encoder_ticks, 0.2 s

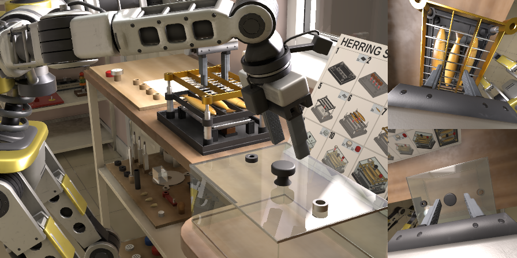R joints 116 58 -115 44 -67 84 -39, 537 -537 203, 28 12 -95, 39 -92 0, 55. L joints 95 18 -86 84 -86 96 0, 469 39 137, 0 0 -100, -92 -39 0, 47. Torso joints 398. Base. Camera 365 -1313 539, 3 93 -37, 100 -5 -3
3366,2708,737,2550,1283,3001,1603,55,3125,2251,1065,3007,1070,3135,2046,47,398,0,0,2048

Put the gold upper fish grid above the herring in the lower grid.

3366,2708,737,2551,1282,3001,1603,55,3117,2252,1060,3010,1063,3127,2047,37,398,0,0,2048
